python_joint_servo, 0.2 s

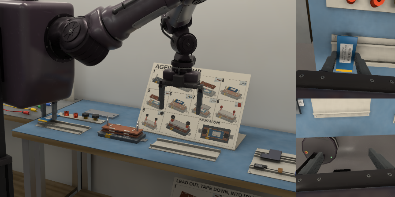R joints -31 127 28 121 -65 22 127, 410 -296 203, 0 0 -100, 31 -95 0, 110. L joints 99 73 -123 116 -66 -8 -35, 376 332 38, 1 0 -100, 25 -97 0, 43. Torso joints 731. Base. Camera -566 -924 549, 76 59 -27, 62 -78 4
right.servo_j([-0.541, 2.224, 0.488, 2.120, -1.136, 0.378, 2.218])
right.gripper.move(0.110)
left.servo_j([1.720, 1.273, -2.140, 2.018, -1.156, -0.145, -0.616])
left.gripper.move(0.043)
torso.move(0.731)
base.move(0.000, 0.000, 0.000)

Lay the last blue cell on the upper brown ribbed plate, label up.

right.servo_j([-0.543, 2.225, 0.487, 2.117, -1.134, 0.378, 2.216])
left.servo_j([1.745, 1.192, -2.098, 2.042, -1.209, -0.108, -0.647])
left.gripper.move(0.038)
